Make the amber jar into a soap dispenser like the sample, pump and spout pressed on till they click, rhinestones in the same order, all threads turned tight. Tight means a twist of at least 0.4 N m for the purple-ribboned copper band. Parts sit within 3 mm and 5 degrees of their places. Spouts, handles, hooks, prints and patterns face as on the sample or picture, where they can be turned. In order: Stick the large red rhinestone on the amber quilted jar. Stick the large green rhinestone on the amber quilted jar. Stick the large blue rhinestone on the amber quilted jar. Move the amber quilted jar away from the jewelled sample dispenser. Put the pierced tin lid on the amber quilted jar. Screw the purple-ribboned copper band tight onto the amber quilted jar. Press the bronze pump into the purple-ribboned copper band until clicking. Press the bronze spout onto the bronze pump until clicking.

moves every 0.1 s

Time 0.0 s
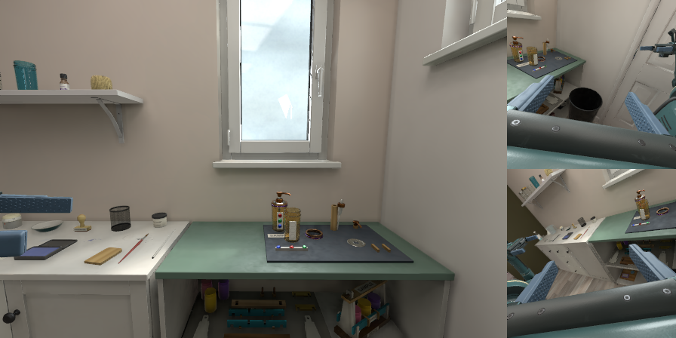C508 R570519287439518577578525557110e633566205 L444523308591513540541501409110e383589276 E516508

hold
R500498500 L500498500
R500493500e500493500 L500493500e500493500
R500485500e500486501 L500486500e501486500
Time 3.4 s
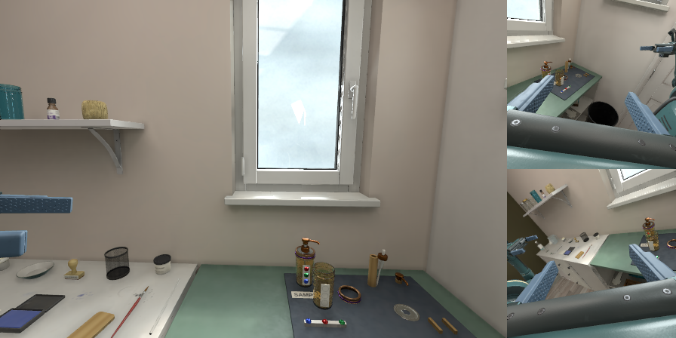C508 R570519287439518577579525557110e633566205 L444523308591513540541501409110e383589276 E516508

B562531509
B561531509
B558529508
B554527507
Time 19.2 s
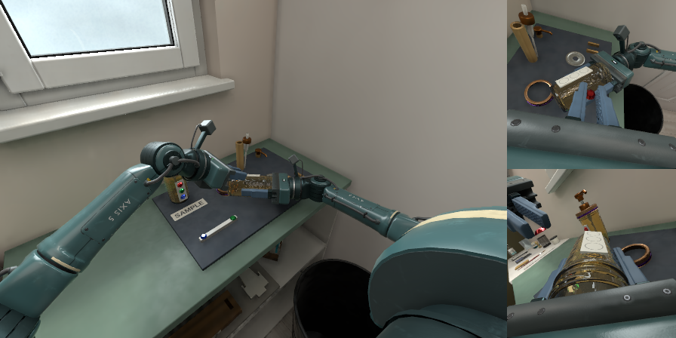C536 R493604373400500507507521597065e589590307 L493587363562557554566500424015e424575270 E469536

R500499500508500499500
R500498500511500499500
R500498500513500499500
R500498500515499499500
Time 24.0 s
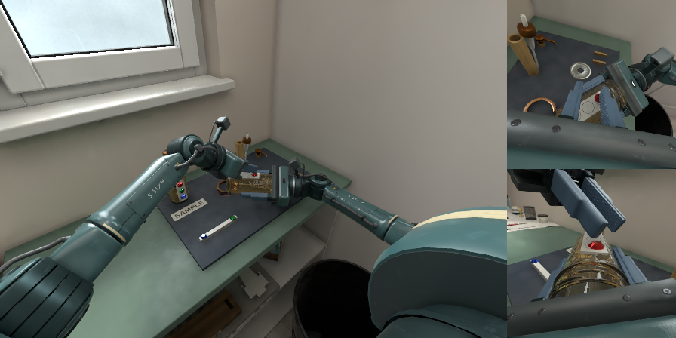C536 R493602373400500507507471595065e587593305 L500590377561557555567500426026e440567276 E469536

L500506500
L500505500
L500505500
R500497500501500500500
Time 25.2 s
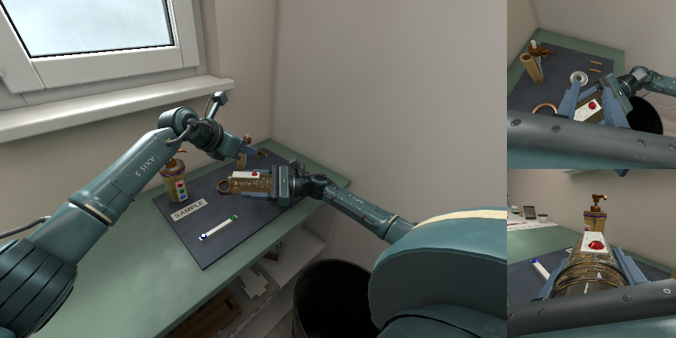C536 R493602373400500507507470595065e587593305 L499573375561557555567500426034e437559278 E469536

L491459487e486489500
L488467482
L484485477
L483502475500501500500
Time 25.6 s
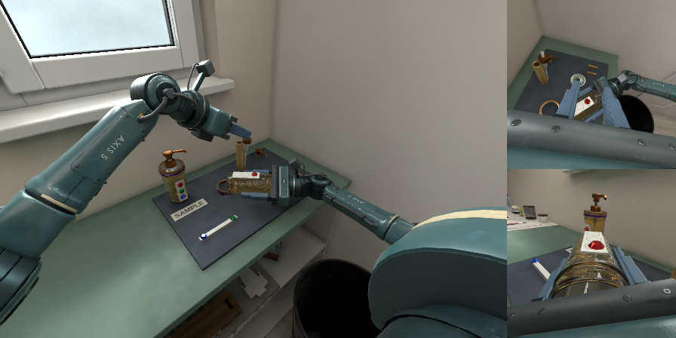C536 R493602373400500507507470595065e587593305 L495559369561557555567500426034e428558276 E469536

L484521476
L486535479
L489545483
L492548486499501500500
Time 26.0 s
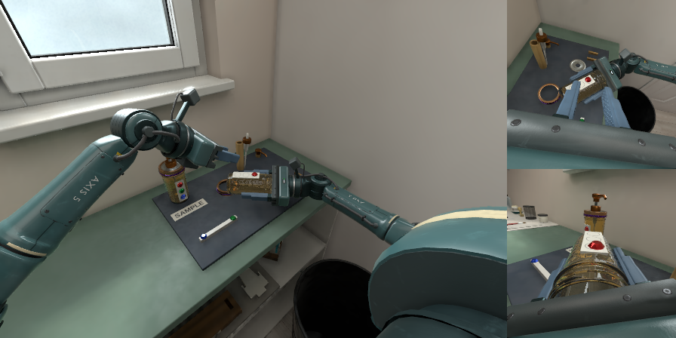C536 R493602373400500507507470595065e588593305 L487572359561557555567500426034e418569269 E469536

L494549489
L495549492
L496550494
L497549495500500501500
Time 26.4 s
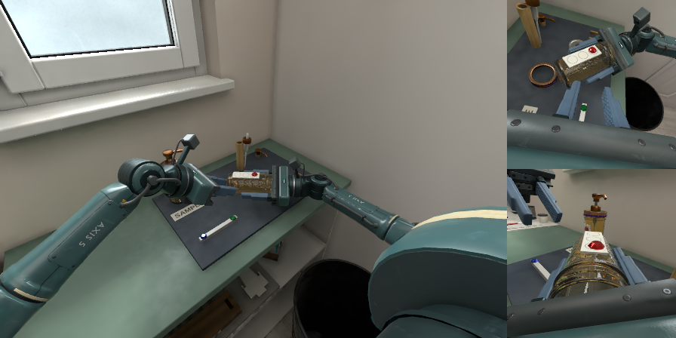C536 R493602373400500507507470595065e587593305 L485594355561558554566500425034e415581262 E469536

L498544496
L498538497
L499527499500501500500
L499517499
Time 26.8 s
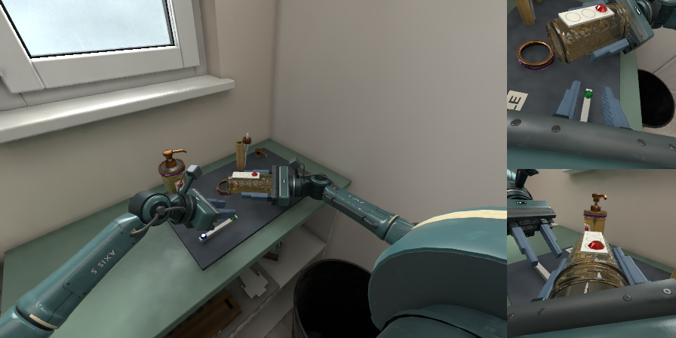C536 R493602373400500507507470595065e588593305 L484610354561558554566500425034e417588258 E469536

L500508499
hold
hold
L503503503500500500496
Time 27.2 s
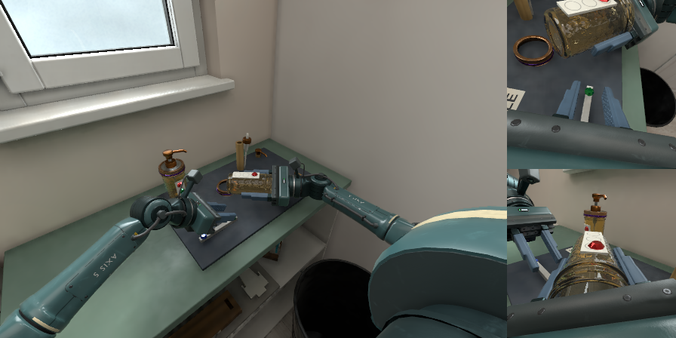C536 R493602373400500507507470595065e587593305 L484612354561558554566500424034e417588257 E469536

L505507505
L507509505
L506510504
L504510503
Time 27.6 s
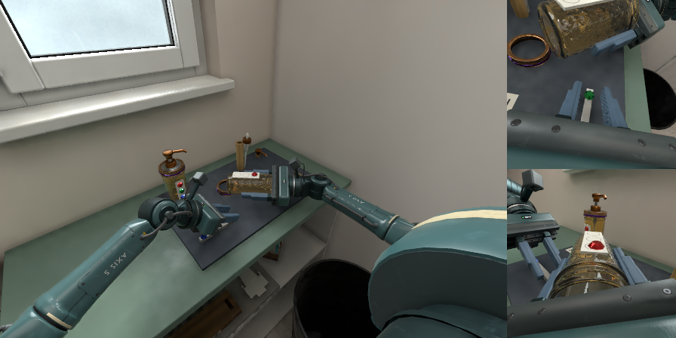C536 R493602373400500507507470595065e587593305 L487616356562558553565500424030e420589259 E469536

L502509502500500499500
L500506501
L500503500
L500501500
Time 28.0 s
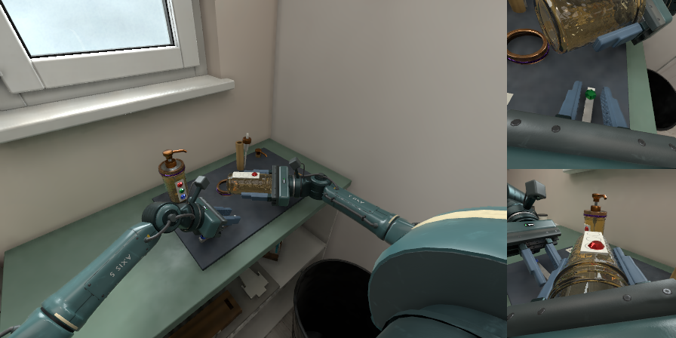C536 R493602373400500507507470595065e587593305 L487619357562557553565500424030e422590259 E469536

hold
L500500500500500500470
hold
hold
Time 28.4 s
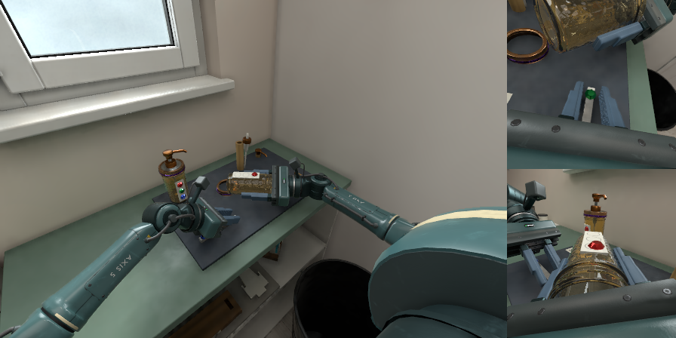C536 R493602373400500507507470595065e587593305 L487619357562557553565500424021e422590259 E469536

hold
hold
hold
L499498500
L496488499e496499499
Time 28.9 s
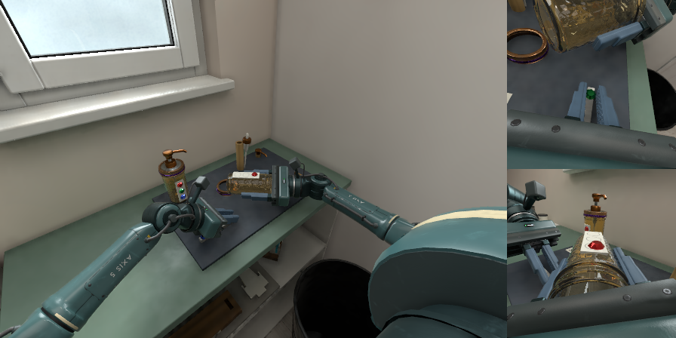C536 R493602373400500507507470595065e587593305 L487618357562558553565499424016e422590259 E469536

L492474497e490495499
L489464494
L487458494
L485455495
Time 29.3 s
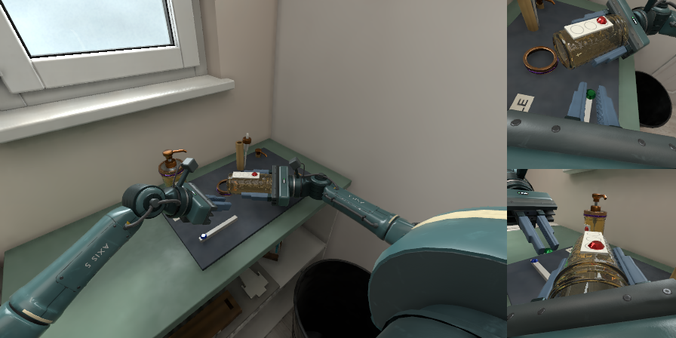C536 R493602373400500507507470595065e587593305 L482602355562557554566500424016e416586259 E469536

L485453497500500500500
L491457503
L499464511
L511477520
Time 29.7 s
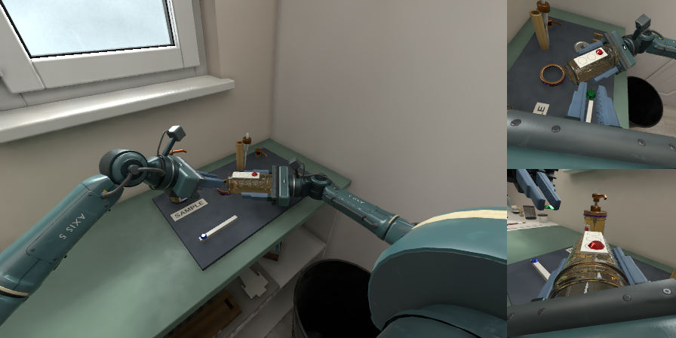C536 R493602373400500507507470595065e588593305 L479585357562557553565500424016e412577262 E469536

L520490525
R500500500 L524503526
L524510524
L520512519
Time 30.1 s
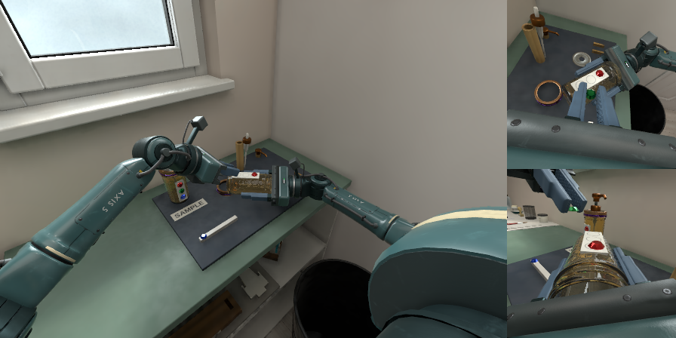C536 R493602373400500507507470595065e587593305 L490587368562558553565499424016e424572271 E469536

L514510514
L509507508
L505503504
L502501502
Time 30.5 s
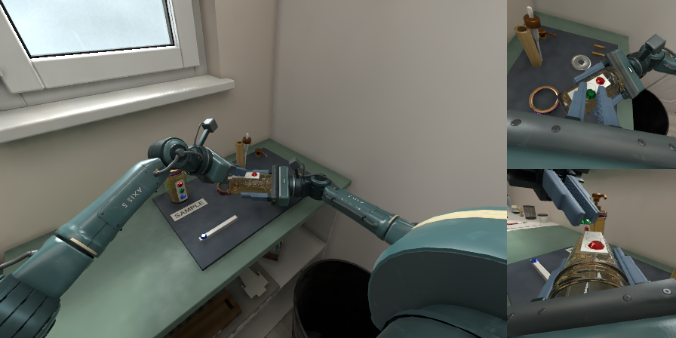C536 R493602373400500507507470595065e587593305 L493589371562557553565500424016e430571273 E469536

hold
hold
hold
L502501502
L505503504
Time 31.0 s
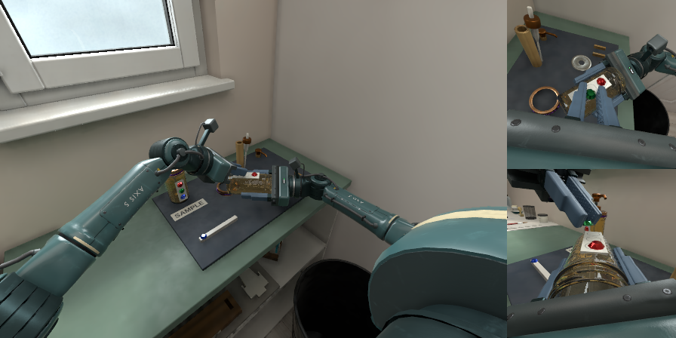C536 R493602373400500507507470595065e587593305 L494590372562557553565499424016e431571273 E469536

L507504505
L506504505
L504504503
L503504502
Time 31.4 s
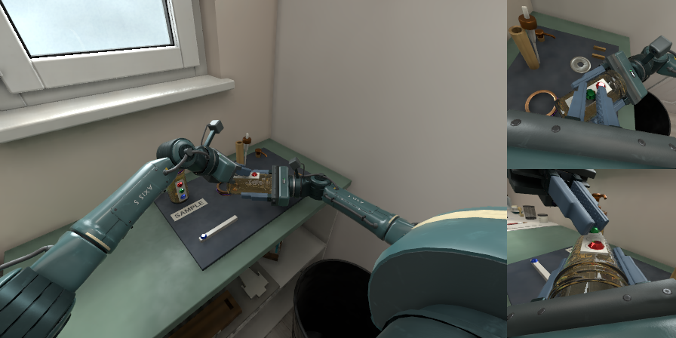C536 R493602373400500507507470595065e587593305 L496591373562557553565500424016e434570274 E469536

L501505501
L501503500500500500510
hold
hold
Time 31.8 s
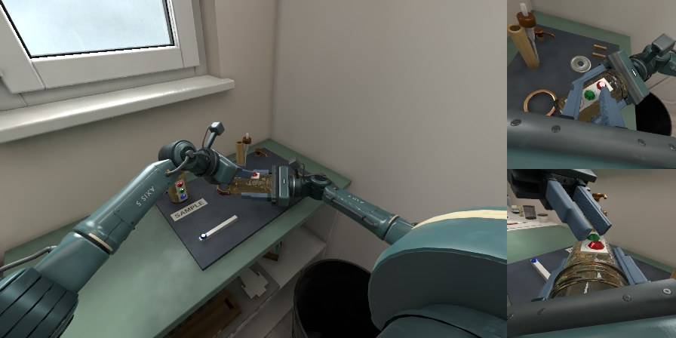C536 R493602373400500507507470595065e587593305 L497592374562557553565500424026e435570274 E469536

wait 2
L499497501
L498494501
L498493503
L496495504
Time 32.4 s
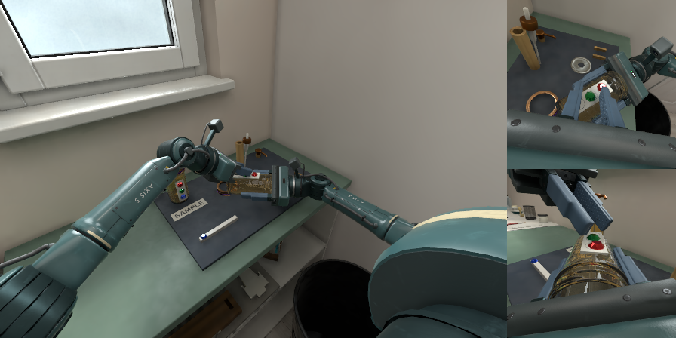C536 R493602373400500507507470595065e587593305 L496591374562557553565500424026e435569275 E469536

L495496505
L495498506
L496499505
L497500503
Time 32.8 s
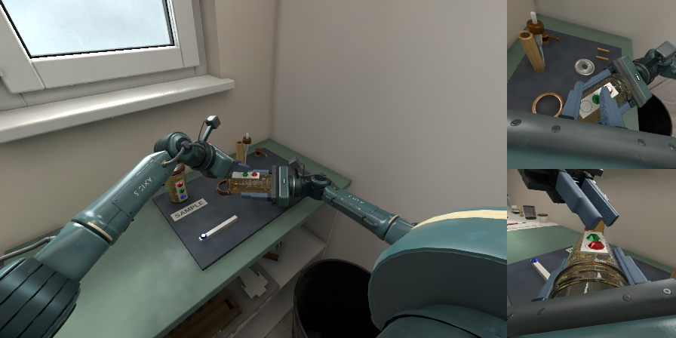C536 R493602373400500507507470595065e587593305 L494590376562557553565500424026e436567276 E469536

L498502502
L499504501
L500506500
L501506500
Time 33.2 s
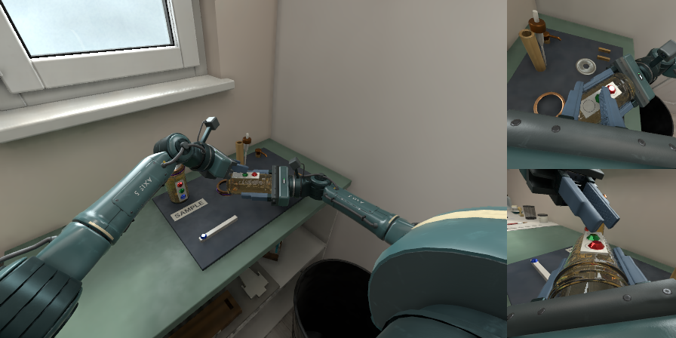C536 R493602373400500507507470595065e587593305 L493591377562557553565500424026e437567276 E469536

L500505500
L500504499
hold
hold
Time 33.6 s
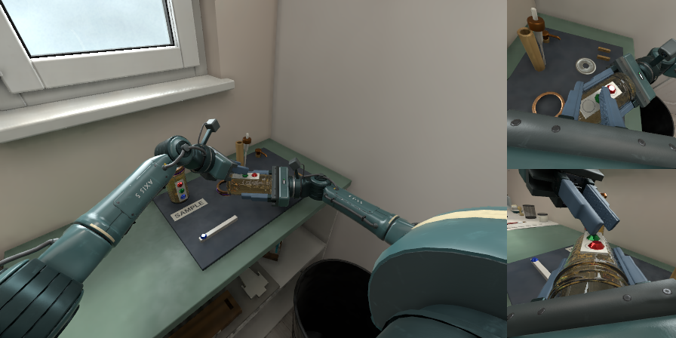C536 R493603373400501507507470595065e587593305 L494592377562557554565499424026e437568276 E469536

hold
L493500491500500501508
L486497481
L480497472e464520483
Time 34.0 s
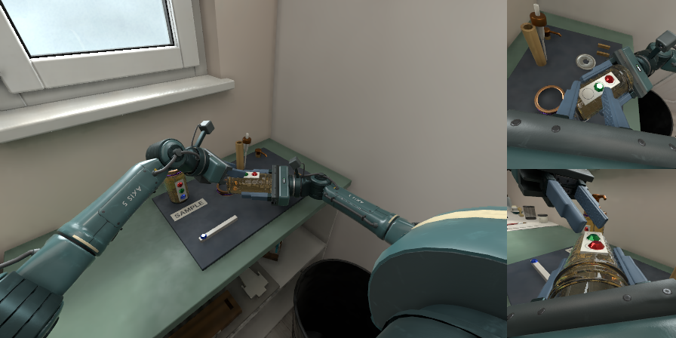C536 R493602373400500507507470595065e587593305 L490591372562557554566500424034e431570273 E469536

L478499467e463522478
L475503463
L473508461
L473514461
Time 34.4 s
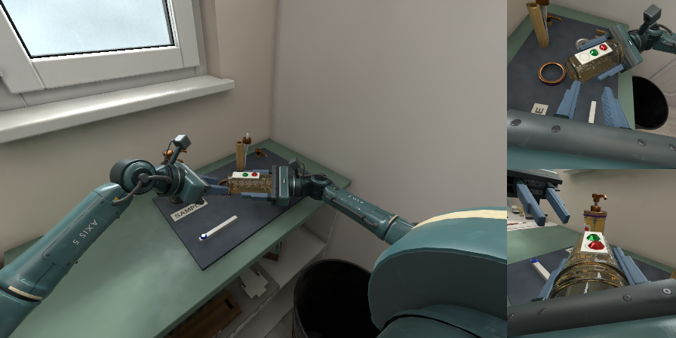C536 R493602373400500507507470595065e587593305 L479593356561557554566501425034e415580262 E469536

L475518463
L478524466
L480528470499501500500
L484530477
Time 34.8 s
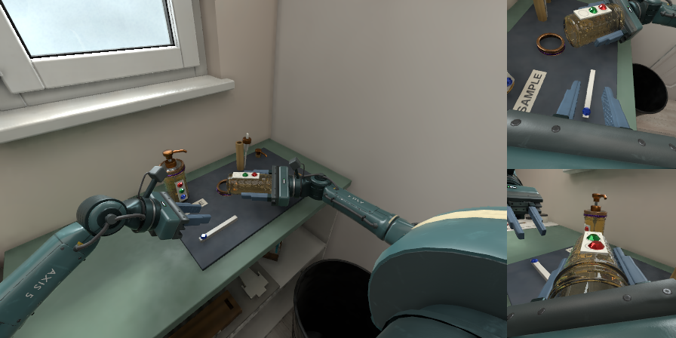C536 R493602373400500507507470595065e587593305 L469604342562558554566500424034e404588248 E469536

L488529483
L493522490500500500500
L496515495
L499507498
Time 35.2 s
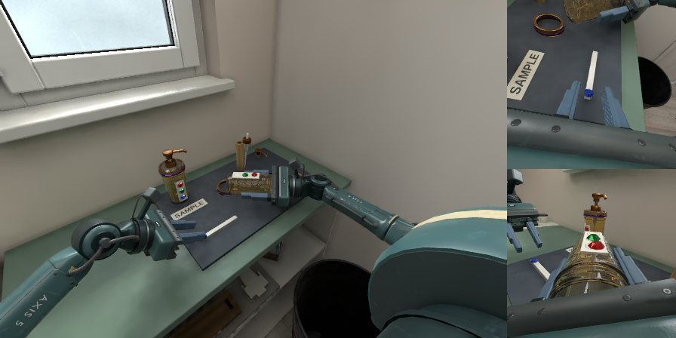C536 R493602373400500507507470595065e587593305 L466612339562558554566500424034e402592241 E469536

hold
L500500500
hold
L501501501500500500496
L503503502
L505506504
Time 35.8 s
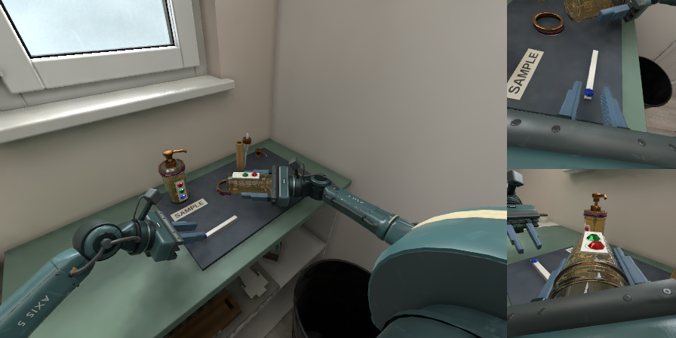C536 R493602373400500507507470595065e587593305 L467613339562558554566500424030e402592241 E469536

L505508505
L505509505
L503509503
L502508502
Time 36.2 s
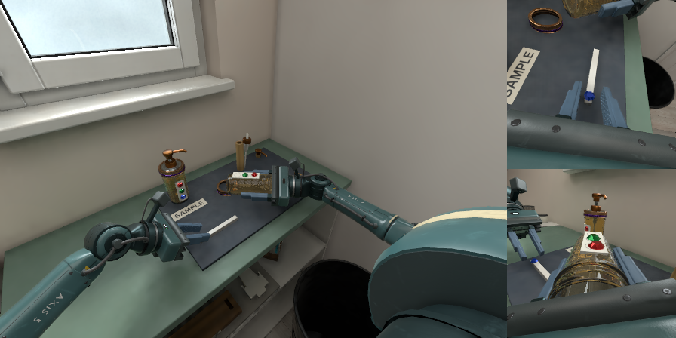C536 R493602373400500507507470595065e587593305 L469617341562558554565500424030e405593243 E469536

L500506501
L500503500
hold
hold
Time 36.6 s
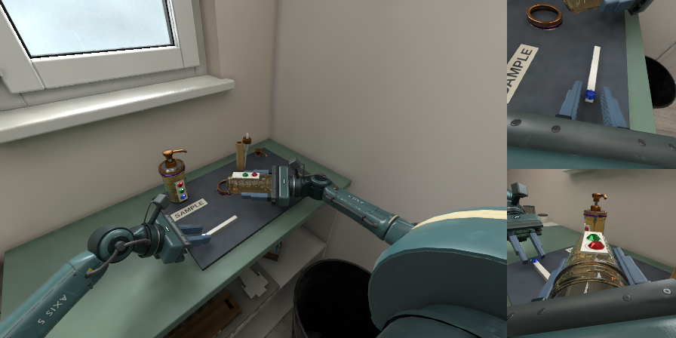C536 R493602373400500507507470595065e587593305 L469619341562558554565500424030e405594243 E469536

L500500500500500500470
hold
hold
hold
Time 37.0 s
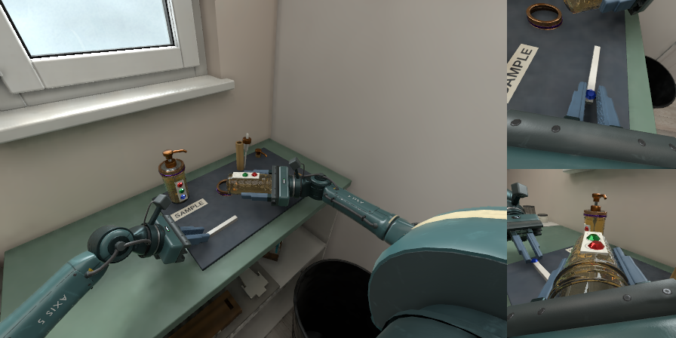C536 R493602373400500507507470595065e587593305 L469619341562558553565500424016e405594243 E469536

L500498501
L502488505
L504477510
L508469516
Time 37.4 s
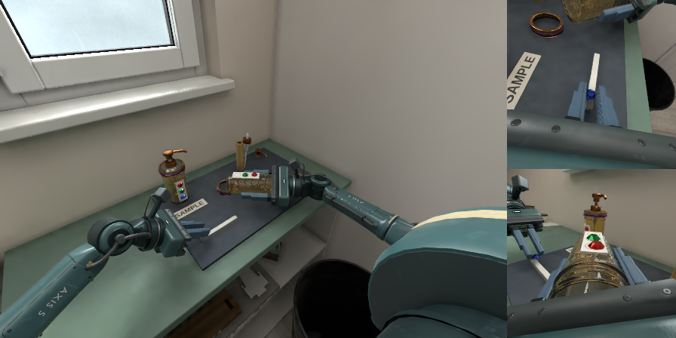C536 R493602373400500507507470595065e587593305 L470614343562558554565500424016e405592245 E469536

L510464521
L512462526
L514464530
L517467532
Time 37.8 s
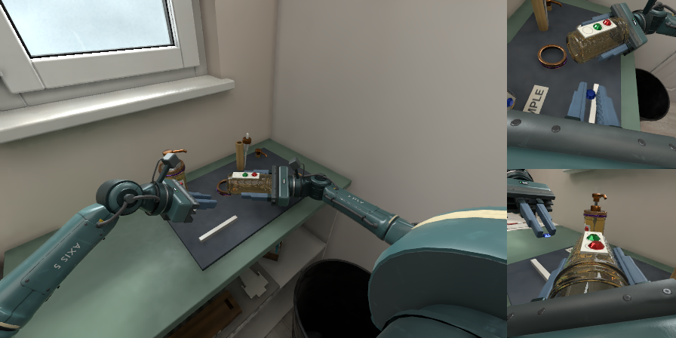C536 R493602373400500507507470595065e587593305 L475598354562558553565500424016e410583258 E469536

L518471533
L518478530
L517486526
L515495520
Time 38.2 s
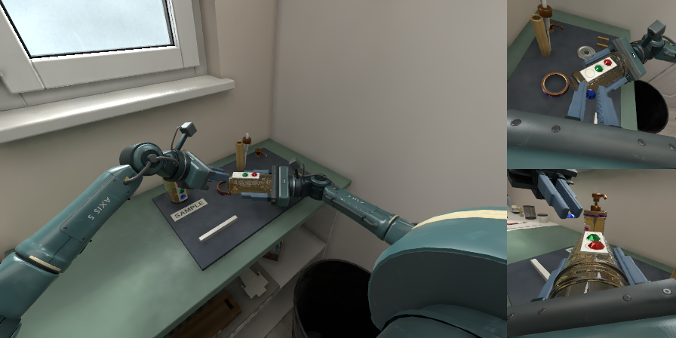C536 R493602373400500507507470595065e587593305 L483589367562558553565500424016e421573269 E469536

L512501514
L507503508
L504503505
hold
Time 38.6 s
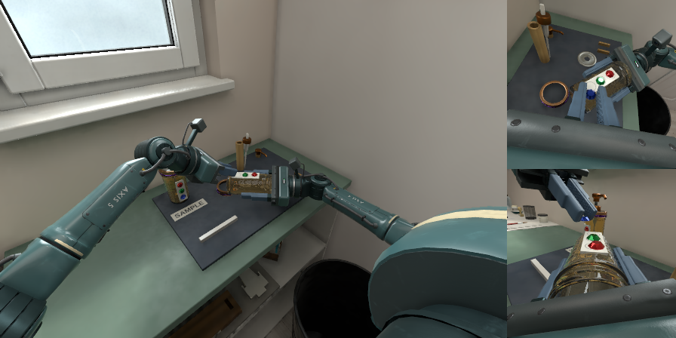C536 R493602373400500507507470595065e587593305 L487589371562558553565500424016e427571272 E469536

hold
hold
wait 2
L503501502500499500500
L506502504500498500500
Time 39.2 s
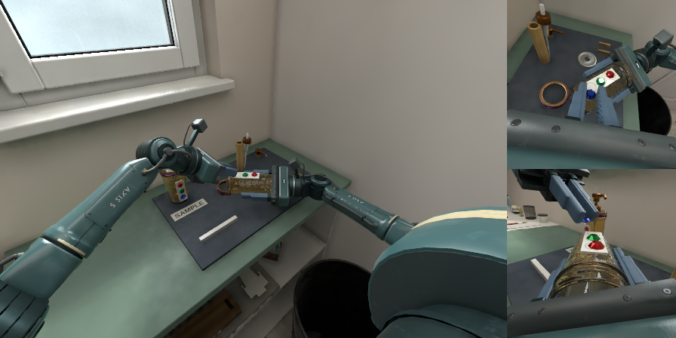C536 R493602373400500507507470595065e587593305 L487590371562558554566500425016e428571272 E469536

L507502506501497500500
L507503505500497500500
L505505504500498500500
L503504503
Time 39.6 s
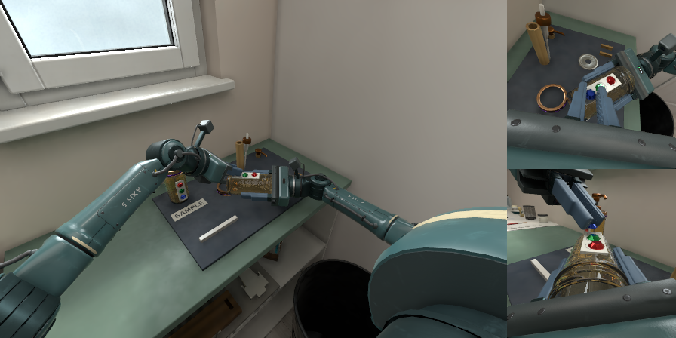C536 R493602373400500507507470595065e587593305 L490591374560558556568500427016e430571273 E469536

L502503501
L501502500500500500510
hold
hold
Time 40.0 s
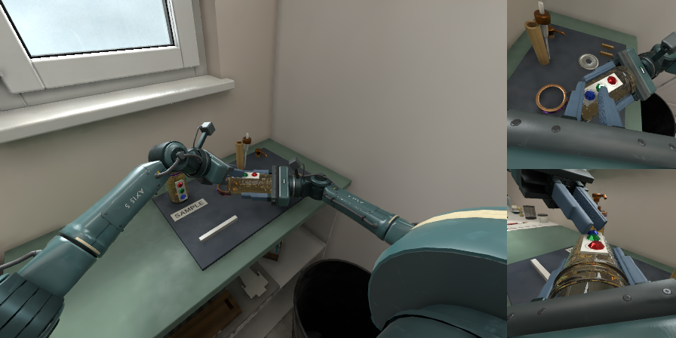C536 R493602373400500507507470595065e587593305 L491592374559558556569500427025e431571273 E469536

hold
hold
L499497500
L498494501
L497493503
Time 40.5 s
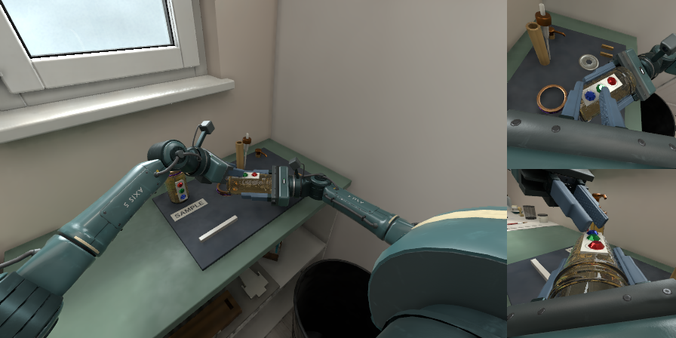C536 R493602373400500507507470595065e587593305 L490591374559558556569500427026e431570273 E469536

L496495504
L495496505
L495498506
L496499505
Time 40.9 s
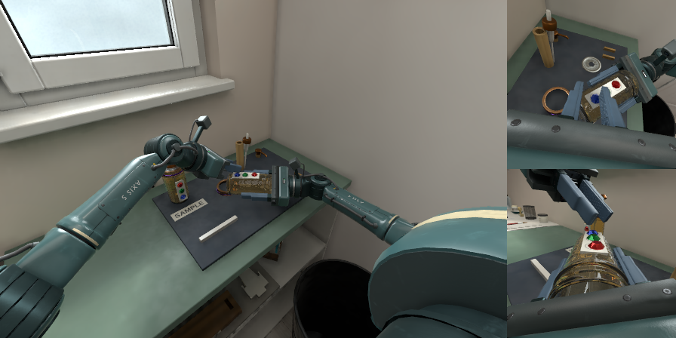C536 R493602373400500507507470595065e587593305 L488589376560558556568500427026e432568275 E469536

L497501503
L498502501
L499504500
L500506500
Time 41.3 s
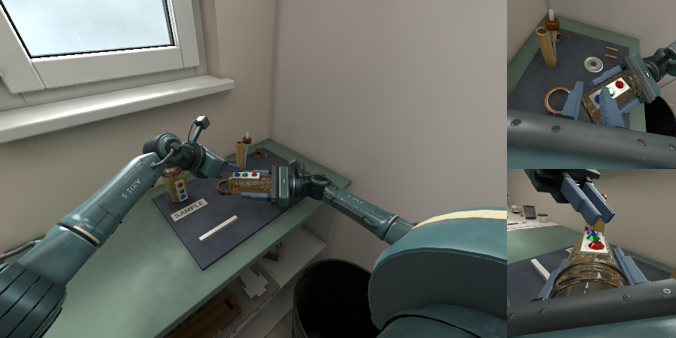C536 R493602373400500507507470595065e587593305 L487590377560558556568500427026e432568275 E469536

L500506500
L501504500
L500503500
L500503500
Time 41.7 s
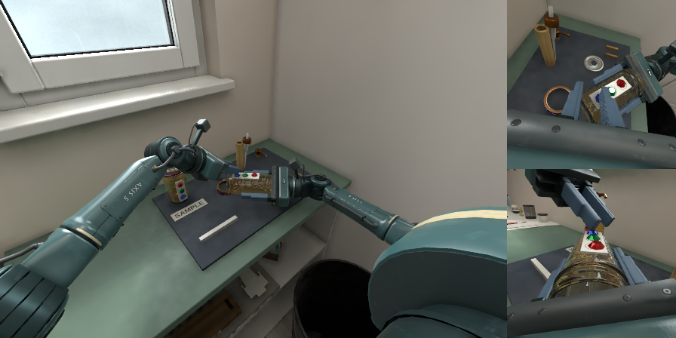C536 R493603373400501507507470595065e587593305 L488592377560557556568500427026e433568275 E469536

hold
hold
R500497500505499496500 L500497495500499500500
R500496499511498490500 L500492490501498499540
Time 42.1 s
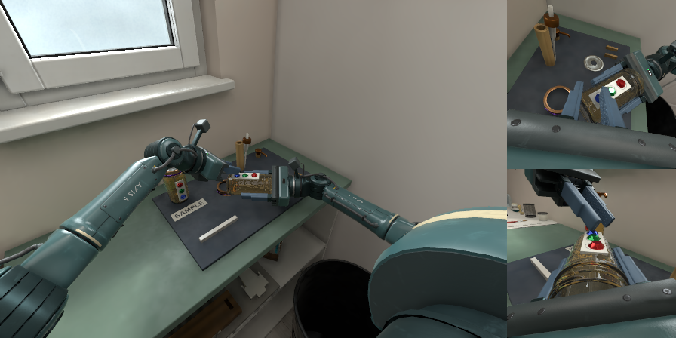C536 R493603373400502507506469595065e588592306 L488592377560557556569500427026e432569274 E469536

R500497498516497485500 L500490483503496498540e480518487
R501499498519497482500 L500493475504494497540e474525481
R501498498521495481500 L500500467506493495540
R501498497521493480500 L501509462507492494540
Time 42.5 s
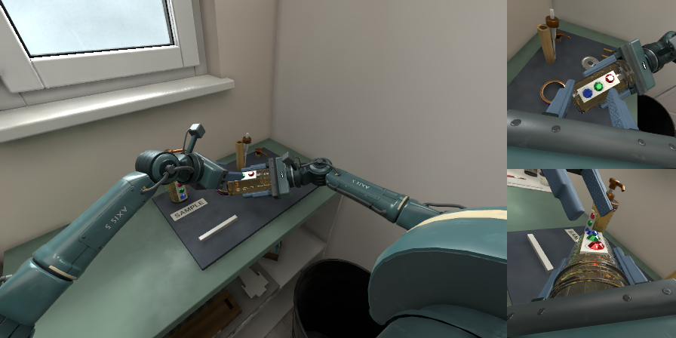C536 R493601373403523506493447584065e593582310 L487588369557552563574501433050e421579266 E469536

R501498497520491479500 L502517463507492494540
R502498497520490479500 L503523468507492494500
R502499496519489480500 L502526476506493494500
R502500495518487480500 L501526483505494495500
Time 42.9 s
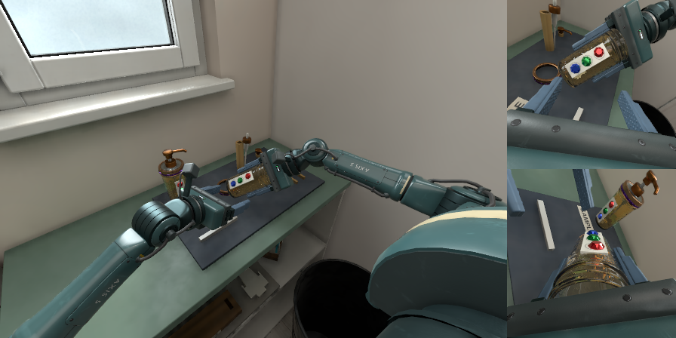C536 R493601371416554505459430559065e594572315 L487598353552539576583500444091e417596251 E469536

R502502496517485480500 L500519491504495497500
R502504496516484479500 L501514495503497498500
R502506497515483479500 L501507498
R502506497514482480500
